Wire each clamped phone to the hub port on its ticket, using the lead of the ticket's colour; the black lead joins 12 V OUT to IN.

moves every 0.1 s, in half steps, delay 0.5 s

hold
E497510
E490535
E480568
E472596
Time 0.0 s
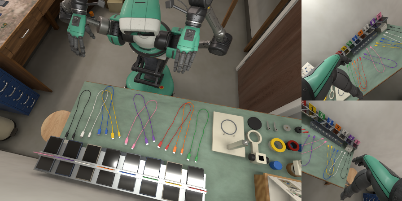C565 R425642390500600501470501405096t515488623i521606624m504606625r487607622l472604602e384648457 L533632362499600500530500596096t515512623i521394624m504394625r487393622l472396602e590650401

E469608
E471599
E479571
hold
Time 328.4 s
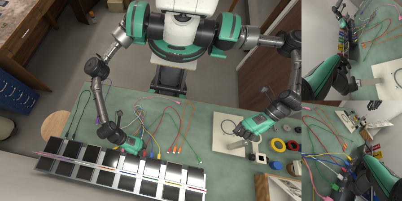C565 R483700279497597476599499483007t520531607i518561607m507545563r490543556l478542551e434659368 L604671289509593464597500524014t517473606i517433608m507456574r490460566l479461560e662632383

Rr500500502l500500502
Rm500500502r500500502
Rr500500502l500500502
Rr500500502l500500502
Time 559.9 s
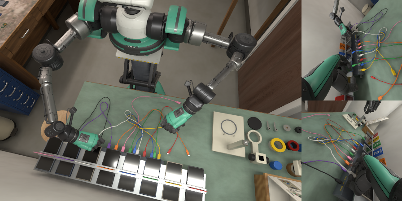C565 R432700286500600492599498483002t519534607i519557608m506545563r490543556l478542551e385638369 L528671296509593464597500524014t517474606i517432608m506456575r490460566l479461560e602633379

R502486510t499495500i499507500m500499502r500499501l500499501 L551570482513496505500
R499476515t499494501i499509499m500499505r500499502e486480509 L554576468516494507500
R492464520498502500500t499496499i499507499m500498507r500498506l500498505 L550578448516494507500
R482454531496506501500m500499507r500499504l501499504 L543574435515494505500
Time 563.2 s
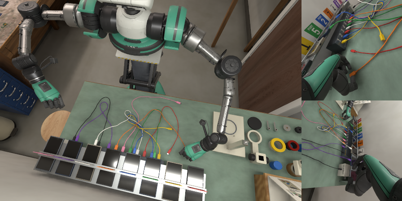C565 R387671325478593470580500441015t517526606i518568608m506543574r490540566l478539560e353631431 L554728277500600491594503534011t517472606i517434608m506456574r490460566l478461559e590648362

Lt500498500i500502500
L500504502t500495500i500505500
hold
Li500504501
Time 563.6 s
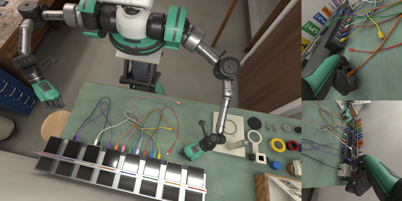C565 R387671325478593470580500441015t517526606i518568608m506543574r490540566l478539560e353631431 L554730277500600491594503534011t517471606i517434607m506456574r490460566l478461559e589650362

Li500504501
Li500504501
L500504502500500500500t500498500i500505500
Lt500501500i500501500
Lt501497498i501503498m500500499r500500499l501500499
Lt501493496i501507496m500500497r500500497l501500497
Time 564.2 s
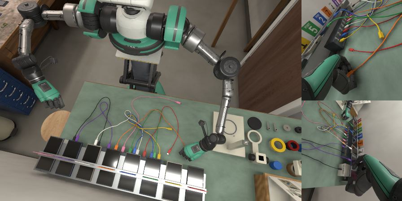C565 R387671325478593470580500441015t517526606i518568608m506543574r490540566l478539560e353631431 L554730277500600491594503534004t517467606i518439607m506457574r490460566l478461559e589650362

Lt502490495i502510495
Lm500500497r500500497
Lt501489495i502511495m500500497r500500497l501500498
Lm500500497l501500498
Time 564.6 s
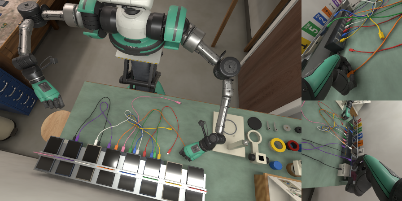C565 R387671325478593470580500441015t517526606i518568608m506543574r490540566l478539560e353631431 L553730277500600490594503535002t517466606i518441608m506457574r490460566l478461559e589650362

Lm500500497r500500497l500500498
Lm500500497r500500497l500500498
hold
Lm500500497r500499498l500499498
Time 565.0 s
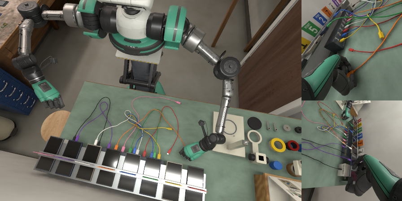C565 R387671325478593470580500441015t517526606i518568608m506543574r490540566l478539560e353631431 L553730277500600490594503535001t518466605i519442607m506456571r490460563l479461556e589650362

hold
hold
L500492502m500499498r500499499l500499499
L500478502
L500456500e511476506
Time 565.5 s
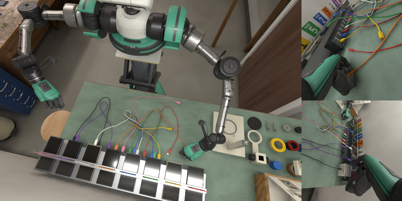C565 R387671325478593470580500441015t517526606i518568608m506543574r490540566l478539560e353631431 L553730277500600491594503535001t518466606i518442607m506456567r490460559l479460554e589650362

L497442503500502500500r499499499l500499499e511470506
L491426506500506500500
L486414509500508500500
L477402517502512500500
L466394522502516498500
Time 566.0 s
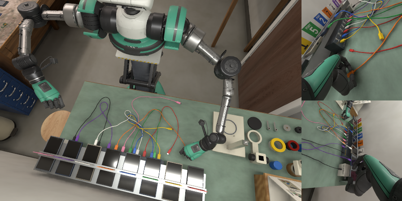C565 R387671325478593470580500441015t517526606i518568608m506543574r490540566l478539560e353631431 L553728277500600491594503534002t518466606i518442608m506456563r490459557l478459552e590649362

L447398530502518498500
L428410536502518500500
L413428540502520500500
L398448541502522500500e485486477
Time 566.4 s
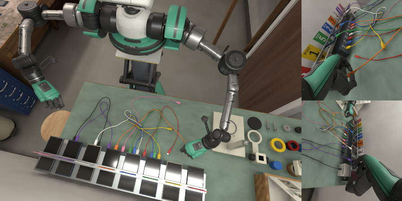C565 R387671325478593470580500441015t517526606i518568608m506543574r490540566l478539560e353630431 L552715278500600490595503532002t518466606i518442608m506455563r490458556l478458551e593642365

L390464541502522500500e476488466
L385476538502522500500e469494462
R500498500498500500500 L382486532502522500500e459498454
L381494528502520500500e447500446
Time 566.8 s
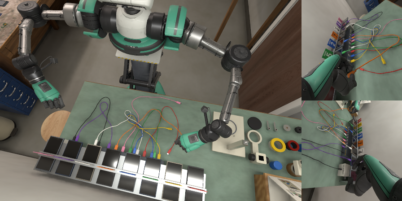C565 R387671325478593470580500441015t517526606i518568608m506543574r490540566l478539560e353630431 L540692284500600491598502519002t518466606i518442608m506455563r490458556l478458551e595637367

L378504523502520500500e438504444
L377508517500518500500e428504442
L380516512500516500500e420506444
L382522506500514500500e415508451
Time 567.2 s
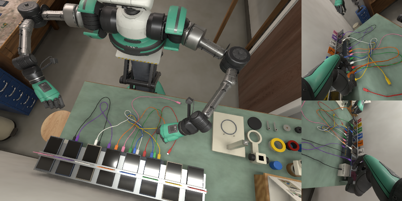C565 R387671325478593470580500441015t517526606i518568608m506543574r490540566l478539560e353631431 L520683291499600492600501505002t518466606i518442608m506455563r490458556l478458551e591635360

L394534495500510500500e415514459
L411544485
L433548474498502502500
L451544466
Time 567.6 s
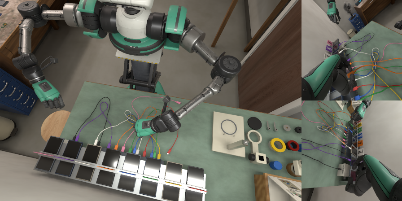C565 R388671325478593469580500441015t517526606i518568608m506543574r490540566l478539560e353631431 L490683297499600493599500488002t518466606i518442608m506455563r490458556l478458551e577636348

L469538462
L480530464
L487522470
L493512479
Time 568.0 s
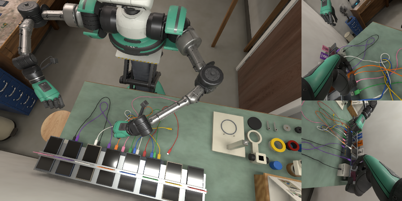C565 R387671325478592469580499441015t517526606i518568608m506543574r490540566l478539560e353631431 L470689296500600494598499481002t518466606i518442608m506455563r490458556l478458551e559638338

L499506488
hold
hold
L500498502
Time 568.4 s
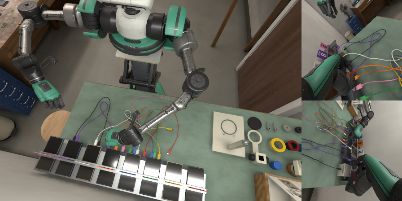C565 R387671325478593469580500441015t517526606i518568608m506543574r490540566l478539560e353631431 L459699288499600494598500480002t518466606i518442608m506455563r490458556l478458551e547643336

hold
hold
hold
hold
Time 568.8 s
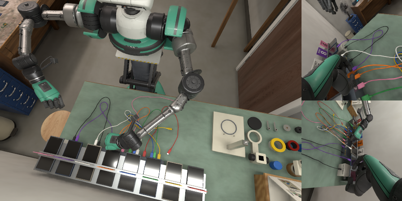C565 R387671325478593469580499441015t517526606i518568608m506543574r490540566l478539560e353631431 L459701285499600494598500480002t518466606i518442608m506455563r490458556l478458551e543645335

L502500500
L502500498
hold
L500498500
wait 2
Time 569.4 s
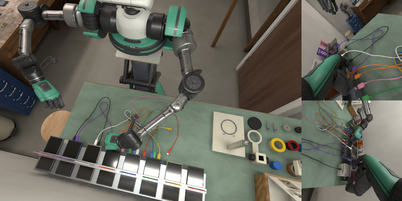C565 R387671325478593469580499441015t517526606i518568608m506543574r490540566l478539560e353631431 L459700285499600493598500480002t518466606i518442608m506455563r490458556l478458551e544644335

L497496497504498499500
L494492491508498498500
L493492487508498498500
L495496489
L499498494502500500500
hold
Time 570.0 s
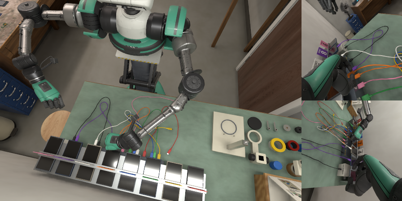C565 R387671325478593469580499441015t517526606i518568608m506543574r490540566l478539560e353631431 L459700285499600493598500480002t518466606i518442608m506455563r490458556l478458551e544645335

L500498500
hold
hold
L500500498
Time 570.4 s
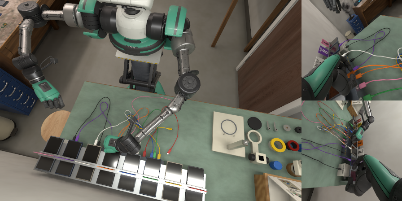C565 R387671325478593469580499441015t517526606i518568608m506543574r490540566l478539560e353631431 L458699283500600498598500481002t518466606i518442608m506455563r490458556l478458551e539644335

L499500496
L499500494
L499500494
L499498494
hold
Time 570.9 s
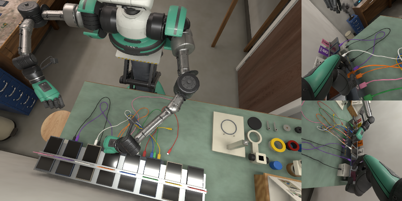C565 R387671325478593469580499441015t517526606i518568608m506543574r490540566l478539560e353631431 L458699282500600499598500481002t518466606i518442608m506455563r490458556l478458551e538644335

L501498494
hold
hold
L500500498
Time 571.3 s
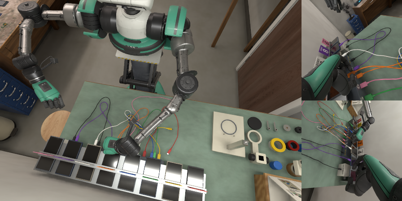C565 R387671325478593469580499441015t517526606i518568608m506543574r490540566l478539560e353631431 L457699281500600499598500481002t518466606i518442608m506455563r490458556l478458551e537644335

hold
hold
L504500507
L507500521e529490500
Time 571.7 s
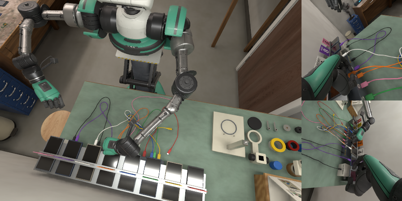C565 R387671325478593469580499441015t517526606i518568608m506543574r490540566l478539560e353631431 L457699281500600498598500481002t518466606i518443608m506455563r490458556l478458551e536644335

L515498538e548490502
L521496551500498500500
L533496564
L547494572
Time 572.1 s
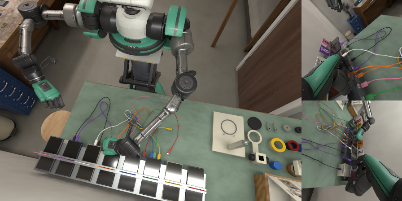C565 R387671325478592469580499441015t517526606i518568608m506543574r490540566l478539560e353631431 L457699281500600498598500481002t518466606i518443608m506455563r490458556l478458551e536644335

L570494564
L589496550e596488534
L603498530500500500500
L609500511500498500500
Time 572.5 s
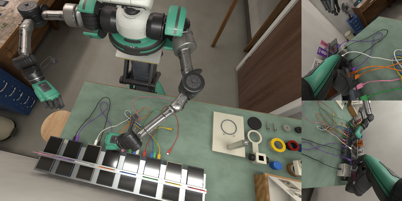C565 R387671325478593469580499441015t517526606i518568608m506543574r490540566l478539560e353631431 L460699288500600498598500482002t518466606i518443608m506455563r490458556l478458551e545643335

L610504498500494500500
L608504488500490500500
L607506483500488500500e561492552
L606508479498486500500e552488548
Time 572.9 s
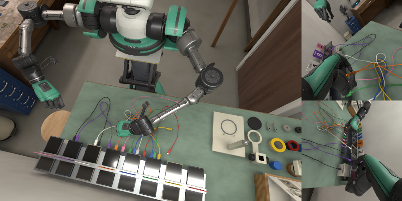C565 R387671325478593469581499441015t517526606i518568608m506543574r490540566l478539560e353631431 L473698301500600498598500482002t518466606i518443608m506455563r490458556l478458551e565641341

L601510476498484500500
L600512472498484500500
L599516464496484501500
L596520460496484501500
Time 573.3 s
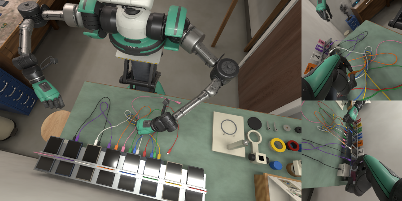C565 R388671325478593469580499441015t517526606i518568608m506543574r490540566l478539560e353631431 L497699302499600497599501487002t518466606i518443608m506455563r490458556l478458551e582641353

L591526457496484501500
L586532454496486501500
L576546455498488500500
L560556456498490500500e486512485
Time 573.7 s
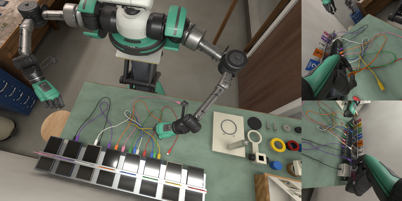C565 R387671325478593469580499441015t517526606i518568608m506543574r490540566l478539560e353631431 L519701297499600495600501498002t518466606i518443608m506455563r490458556l478458551e592640363

L539562463498492500500
L525562472
L511558485
L504548491
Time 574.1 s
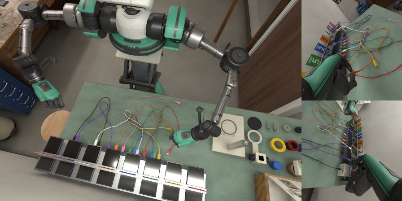C565 R388671325478593469580499441015t517526606i518568608m506543574r490540566l478539560e353631431 L540706289498600492599503510002t518466606i518443608m506455563r490458556l478458551e595641367

L501536496
L502524500
L500512500
hold
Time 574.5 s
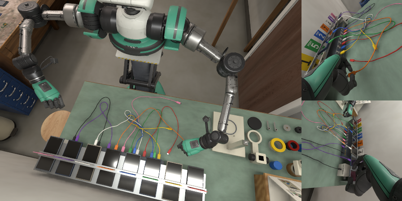C565 R388671325478593469580499441015t517526606i518568608m506543574r490540566l478539560e353631431 L550719281498600491599503515002t518466606i518443608m506455563r490458556l478458551e591645362

hold
hold
L500502500t500494497i501505497
L500506498t501500500i500501500
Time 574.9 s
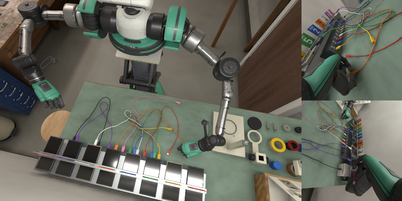C565 R387671325478593469580499441015t517526606i518568608m506543574r490540566l478539560e353631431 L550728280498600491599503515002t518466606i518443608m506455563r490458556l478458551e588649360

L500508498t500501500i500499500
L500508500t500502500i500498500
L500508502t500502500
L500506500t500502500
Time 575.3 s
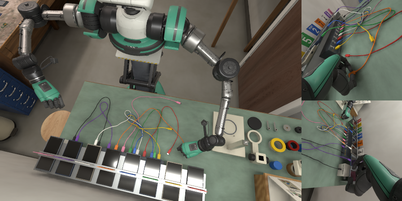C565 R387671325478593469580499441015t517526606i518568608m506543574r490540566l478539560e353631431 L550728280499600491599503515002t518466606i518443608m506455563r490458556l478458551e588650360

Li500499500
hold
hold
Lt500501501
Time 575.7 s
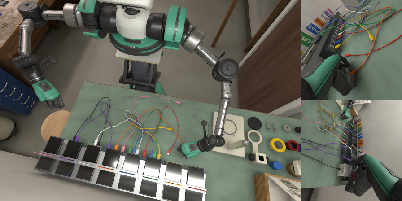C565 R387671325478593469580499441015t517526606i518568608m506543574r490540566l478539560e353631431 L550729279499600491599503515003t518466606i518442608m506455563r490458556l478458551e587650360

Li499498501
L500504502
L500506500
L500508500
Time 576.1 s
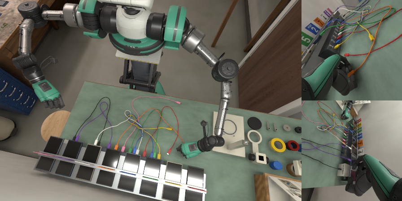C565 R387671325478593469580499441015t517526606i518568608m506543574r490540566l478539560e353631431 L550730279499600491599503515005t518468606i519441607m506455563r490458556l478458551e587651359

Lt500501502
Li499499502
hold
hold
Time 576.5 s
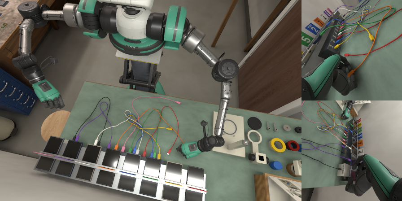C565 R387671325478593469580499441015t517526606i518568608m506543574r490540566l478539560e353631431 L550730279499600490599503515005t518468606i518440607m506455563r490458556l478458551e587651359

Lt499502502
hold
L500508502t499496501i500504501m500501511r500502510l501503509
L501506504t500495500
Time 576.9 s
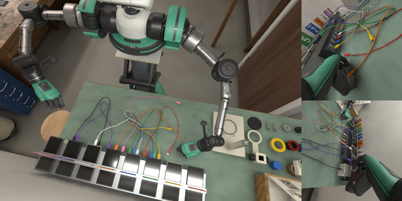C565 R387671325478592469580499441015t517526606i518568608m506543574r490540566l478539560e353631431 L550730279499600490599503515005t518468606i518440607m506455563r490458556l478458551e587651359

L501506506i501505500
Lt501498498i501503498r500500502l500500502
Lt501493496i501507496m500500498r500499498l500500498
Lt502489493i502510493m500500497r500500497l501500497
Lt502489494i502510494m500500497r500500497
Lt502489495i502511494m500500497r500500497l501499497
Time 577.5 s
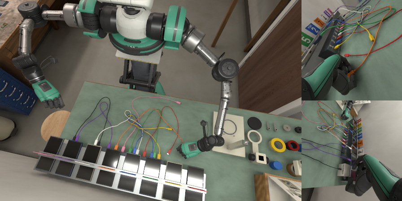C565 R387671325478593469580499441015t517526606i518568608m506543574r490540566l478539560e353631431 L550730279498600490599503515002t517467607i518442608m506457571r490460564l479461558e587650360

Lt501490496i502511495m500500497r500500497
L500504502m500500497r500500497l500500498
Lm500500497r500499497l500500498
hold
